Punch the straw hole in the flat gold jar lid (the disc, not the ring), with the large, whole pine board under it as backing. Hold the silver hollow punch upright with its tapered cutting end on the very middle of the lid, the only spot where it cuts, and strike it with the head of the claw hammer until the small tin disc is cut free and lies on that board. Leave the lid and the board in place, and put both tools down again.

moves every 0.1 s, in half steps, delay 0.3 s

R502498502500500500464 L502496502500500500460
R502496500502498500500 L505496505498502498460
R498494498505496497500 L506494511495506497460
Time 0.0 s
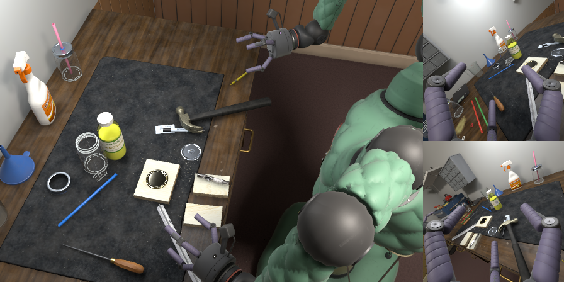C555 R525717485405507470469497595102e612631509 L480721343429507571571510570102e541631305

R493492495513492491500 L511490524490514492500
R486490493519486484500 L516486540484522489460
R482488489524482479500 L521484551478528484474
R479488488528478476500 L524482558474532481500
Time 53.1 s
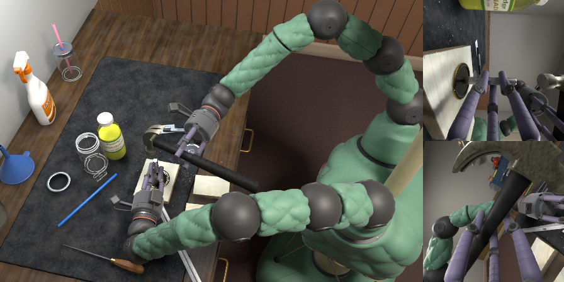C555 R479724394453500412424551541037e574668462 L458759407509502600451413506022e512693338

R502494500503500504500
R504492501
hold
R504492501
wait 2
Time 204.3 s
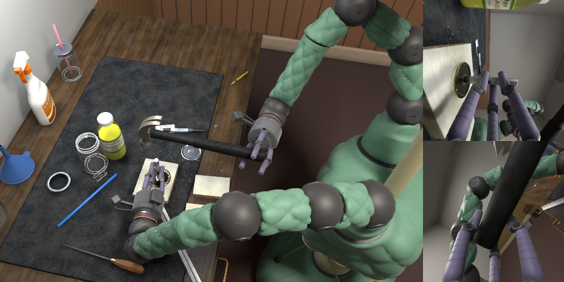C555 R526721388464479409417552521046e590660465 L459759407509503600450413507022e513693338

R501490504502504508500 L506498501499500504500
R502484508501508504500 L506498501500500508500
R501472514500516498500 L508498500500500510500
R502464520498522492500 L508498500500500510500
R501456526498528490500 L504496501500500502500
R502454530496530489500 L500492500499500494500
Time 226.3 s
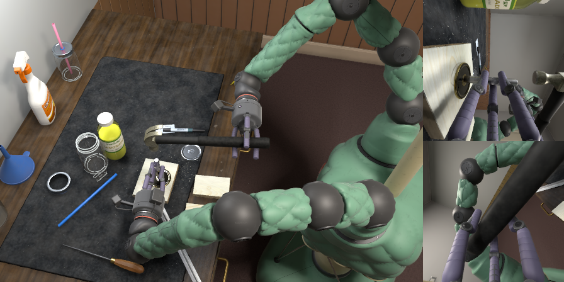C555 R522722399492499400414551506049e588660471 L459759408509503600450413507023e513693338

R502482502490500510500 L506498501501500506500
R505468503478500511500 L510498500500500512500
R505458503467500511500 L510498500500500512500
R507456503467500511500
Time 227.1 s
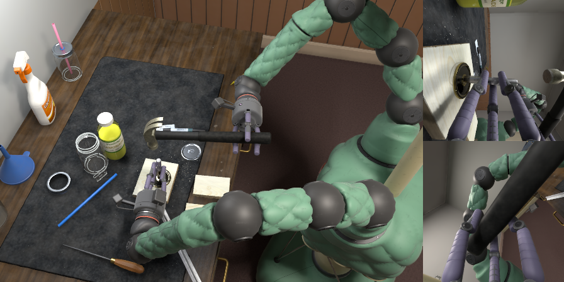C555 R522716399492481402413549498049e585662471 L460759408509503600455411506023e513692338

L500470500
R504494501 L502472502
L502480502
hold
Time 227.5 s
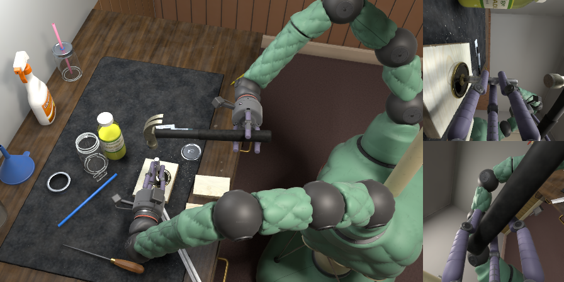C555 R522715399492479403413549496049e585663471 L459757408509503600451413507023e514691338

L502492500
hold
hold
hold
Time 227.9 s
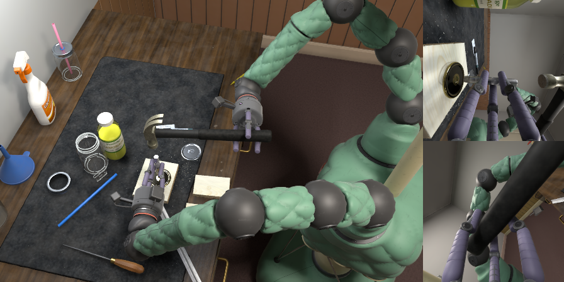C555 R522715399492479403413549497049e585663471 L459755408509503600451413507023e514689338

L504502501
L504508501
L504514499
L504516499
L504514499
L504512501
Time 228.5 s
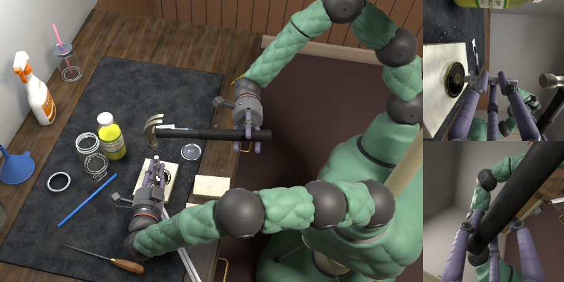C555 R522715399492479403413549497049e585663471 L459756408509503600451413507023e514690338

L504508501
hold
hold
R514446507495496534500
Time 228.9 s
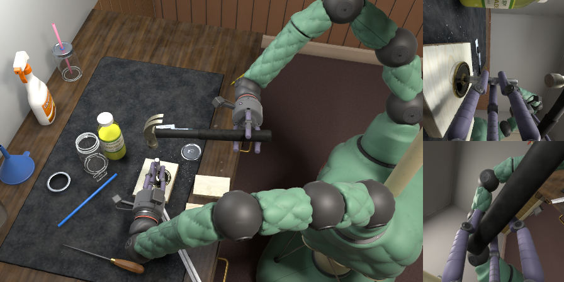C555 R522715399492479403413549497049e585663471 L459759407509503600451413507023e513692338

R524400516489490557500
R529368523487488576500
R529374525486488574500 L502498502500500500500
R524400520490490559500
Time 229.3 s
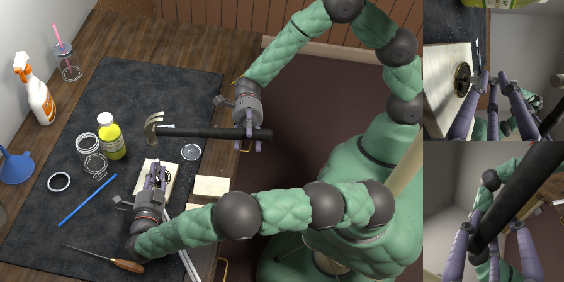C555 R524709400496476403408539494049e586661471 L459759407509503600451413507023e513692338

R516452511493494534500
R494600491506506478500
R472758473517518421500
R459874459527526380500e365662527
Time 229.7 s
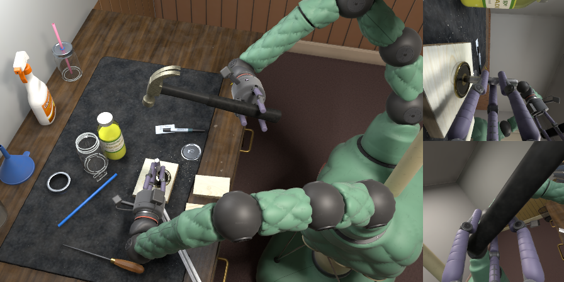C555 R527693403511471405401506486049e590657470 L459759407509503600450413507023e513692338

R461894459528526374500e366688523
R477696478517512443500
R497458505500494500460
R520288520486480533460
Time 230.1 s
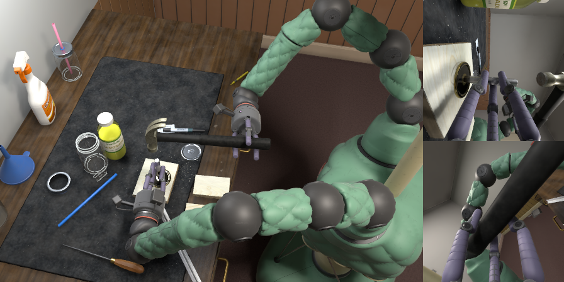C555 R520737399489480403412548500050e574676473 L459759408509503600450414507022e513693338

R535224530481478559460 L504498501
R546248527483482567490
R545288521484484564490
R536338517488488551490
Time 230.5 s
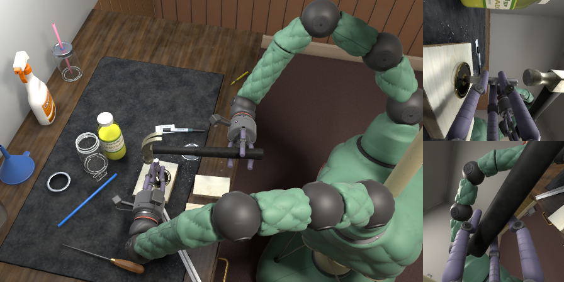C555 R521723400496477403407536495048e578669472 L459759407509503600450413507022e513693338

R525392511491492536500
R501546496502504489500
R477718476515516434500
R461854461524524387500
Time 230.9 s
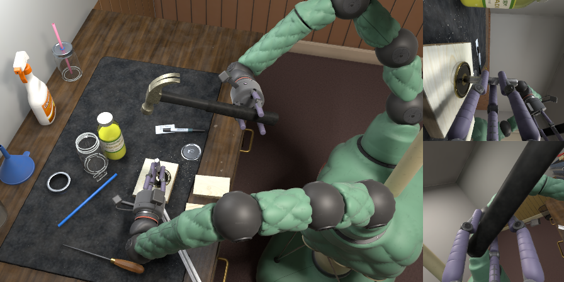C555 R527694403511471405401509486048e589657470 L459759407509503600451413507022e513693338

R459904457529528372500
R476744472520516429500
R490492500502500502490
R511344514491488518460
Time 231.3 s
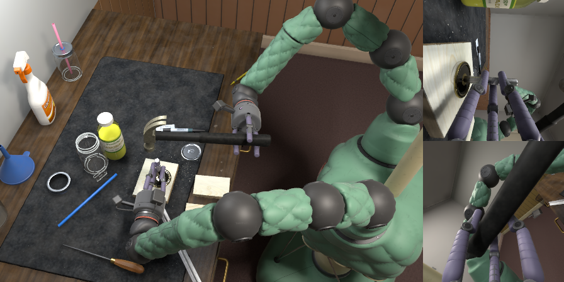C555 R521736399489480403415552498051e575675473 L459759407509503600450414507022e513693338

R524296516493488514460
R532348508497494505460
R525418501498498500490
R510462500498500502490
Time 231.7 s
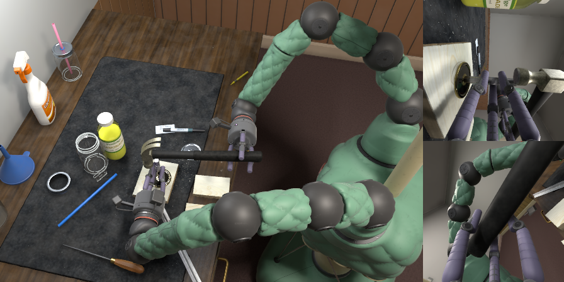C555 R520728399492479402411546498048e577671473 L459759407509502600450414507022e513693338

R504484501499500506490
hold
hold
hold
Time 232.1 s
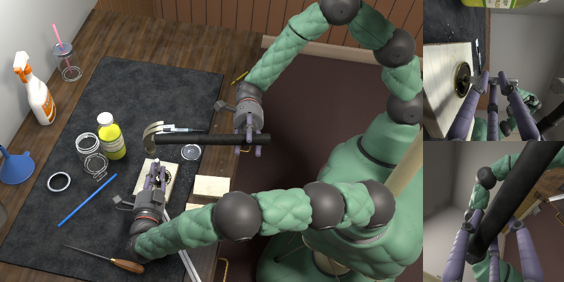C555 R523719399492479403413549497048e584664472 L460759407509503600450414507022e513693338

hold
R506492509 L506498501499500506500
R510490518 L508498500500500512500
R514488528 L508498500501500514500
R514488530
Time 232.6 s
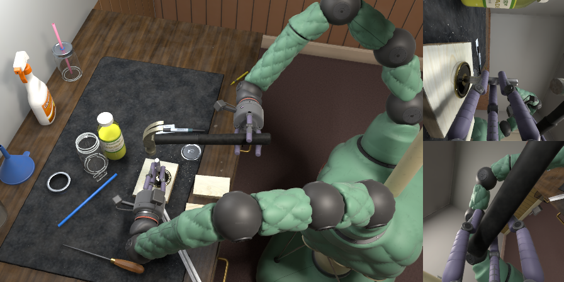C555 R523719399491479403413549497048e584664472 L460759407509503600450413507022e513692338

R510490520 L502498502500500498500
L496494501498500490500
R505494503500498508500 L496486501498500488500
L498478500498500492500
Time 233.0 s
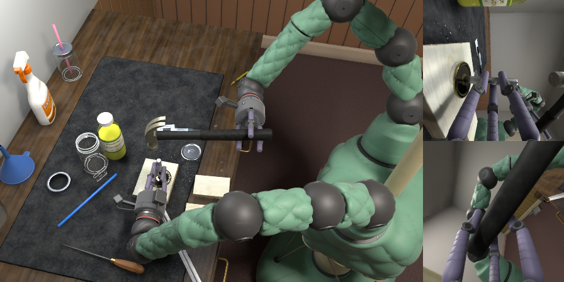C555 R525718403491479403413549497048e586663475 L460759407509503600456411506022e513692338

L500470502
L502472502
L502478502
hold
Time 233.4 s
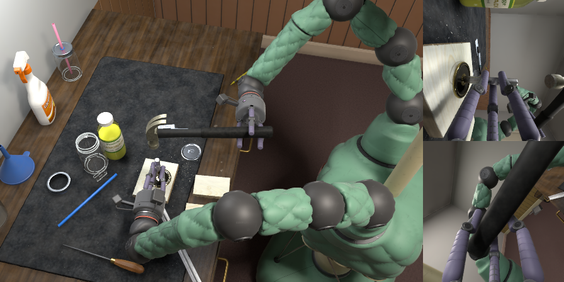C555 R525718404492479403413549497048e586663475 L459758407509503600451413507022e514691338

hold
hold
hold
L504502499
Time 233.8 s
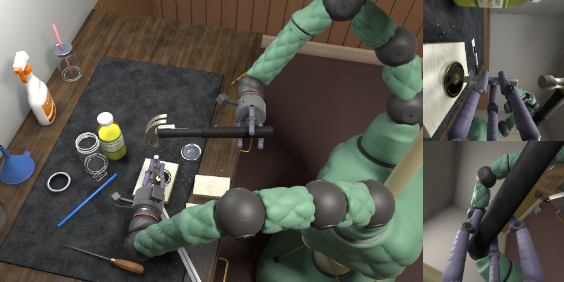C555 R525718404492479403413549497048e586663475 L459755408509503600450413507022e514689338

L504508499
L504514499
L504516499
L502514502
L502512502
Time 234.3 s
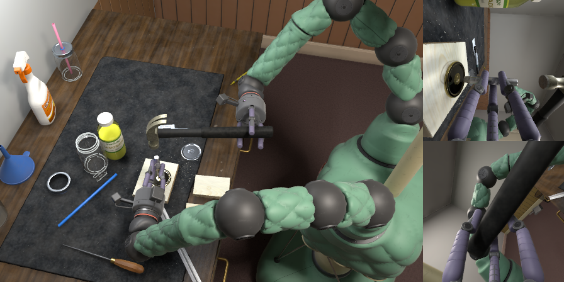C555 R525718404492479403413549497048e586663475 L460756407509503600450413507022e514690338

L502508502
hold
hold
R508444509495496534500
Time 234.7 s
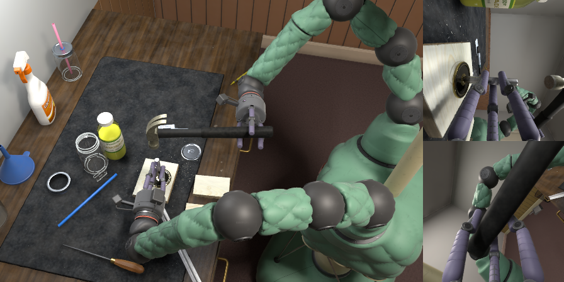C555 R525718404492479403413549497048e586663475 L460759407509503600450413507022e513692338

R513398516490492559500
R517366521485490577500
R518372521486490574500
R515400515487492556500
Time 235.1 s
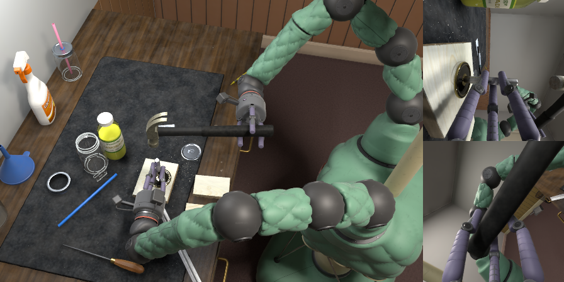C555 R526712405496476403408539494048e587662474 L460759407509503600450413507022e513692338

R510452510492496532500
R494600493505506476500
R483760477519514421500
R477876466527520380500
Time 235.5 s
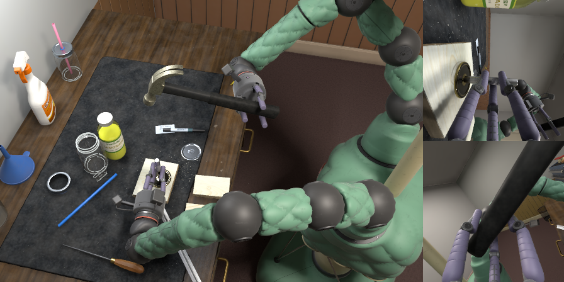C555 R528695408510470405401507488048e590658473 L460759407509503600451413507022e513692338

R478896464528520374500e373696536
R488698482517510443500
R498468498500494492460
R513310514491488524460
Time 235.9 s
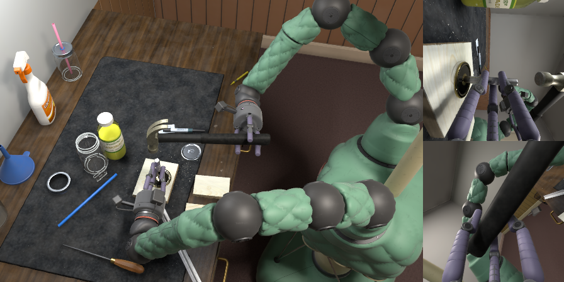C555 R523740404489480403411546500050e575679477 L459759407509503600450414507022e513693338

R523226524484484554460
R533242524485484558490
R537282519485488558490
R527330515486490550490
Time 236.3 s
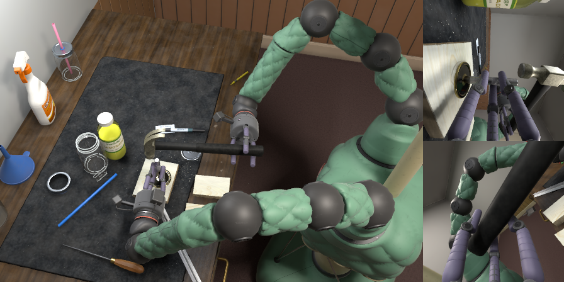C555 R523727405496477403406535496048e579672476 L460759407509503600450414507022e513693338

R520380510489494539500
R505528497501502496500
R488704482514512440500
R478846470525518391500
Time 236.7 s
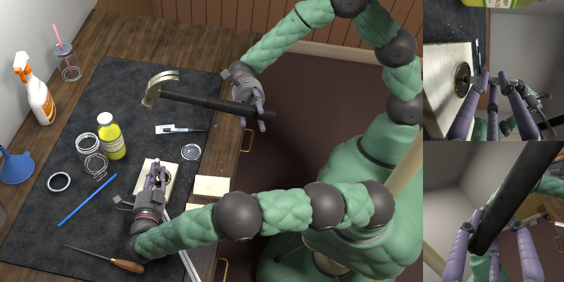C555 R527697408509471405401509488048e589659473 L460759407509503600450413507022e513693338

R476908464529522370500
R487772474522514418500
R495534495507500486460
R504354509494490511460
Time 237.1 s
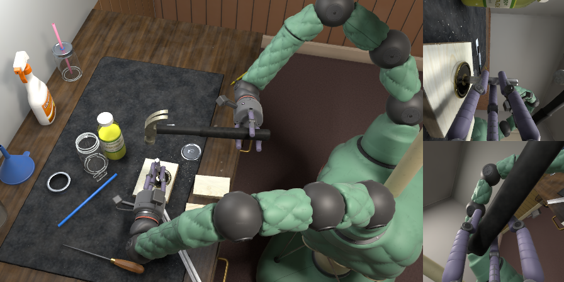C555 R523737405490479403413549498050e576677477 L459759407509503600450414507022e513693338

R516304509494490509460
R524332507496494499460
R524404499499498496490
R512456500500500498490
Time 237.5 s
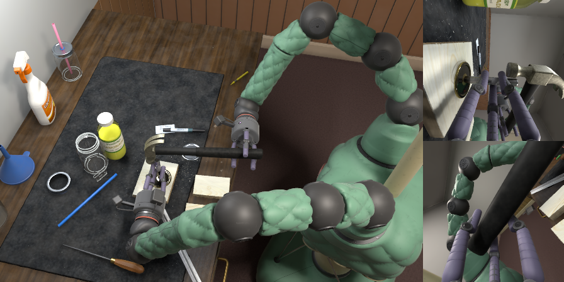C555 R523733404492479402410544498049e578674476 L459759407509503600450414507022e513693338

R504480499499500504490
hold
hold
hold
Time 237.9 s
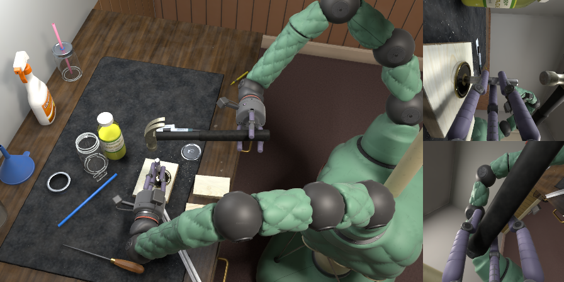C555 R525722404491480402413550497048e585666476 L460759407509503600450414507022e513693338

hold
R510438508495496534500
R517384515488492560500
R522350518485490577500
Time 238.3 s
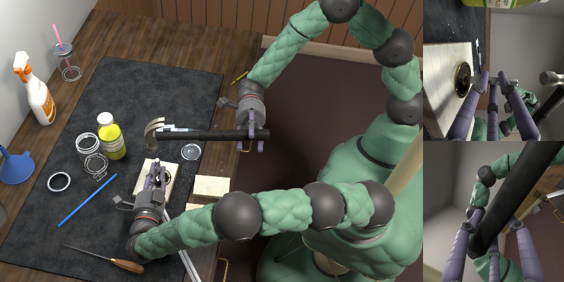C555 R525721404491479403413549497048e585666475 L460759407509503600450413507022e513693338

R524356516484490575500
R519388513487492556500
R514442507
R497596495506504478500
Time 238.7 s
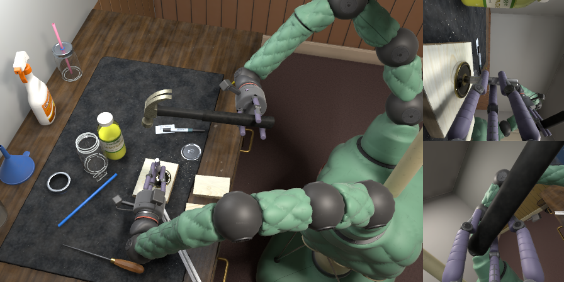C555 R528703407504472404402519490048e589660474 L460759407509503600450413507022e513693338

R483756477519514423500e410604528
R477870466527518382500e375664538
R482894463530520374500e371694536
R492712479518510439500e428610519
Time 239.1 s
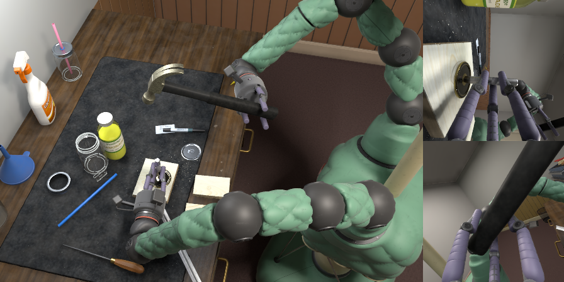C555 R527711406502473404403523492049e586664475 L460759407509503600451413507022e513693338

R498484498505496483460
R509304516489488529460
R521228524484484552460
R529238525483484558490
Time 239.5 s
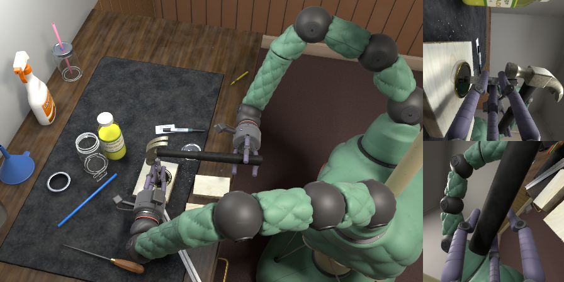C555 R524749403488482402413549501054e571684478 L460759407509502600449414507022e513693338

R535278520484486560490
R528326517486490552490
R523372512488494541500
R508510498500502500500
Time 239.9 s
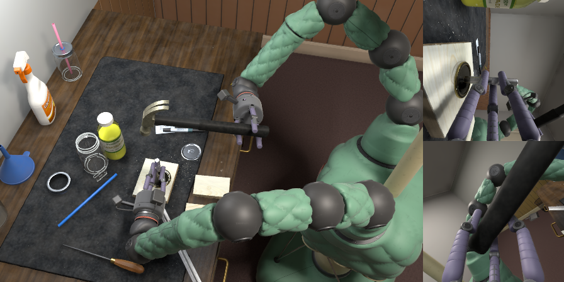C555 R527709406504473404402520491049e585663474 L460759407509503600451413507022e513693338

R491688484513512444500
R480832469524518395500
R479894466528520374500
R486804472525514409500
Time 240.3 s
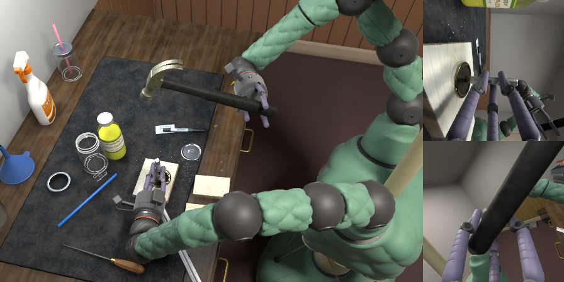C555 R528705407504472404402517491049e587661474 L460759407509503600451413507022e513693338

R492572491510502480460
R502376508498490509460
R509290513493490518460
R522316508496494511460
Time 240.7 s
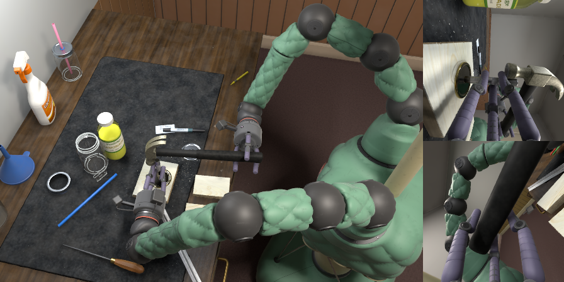C555 R525752403487482402414551502055e571686478 L460759407509503600449414507022e513693338

R525392501498498502490
R515446501500498500490
R504476501499498504490
hold
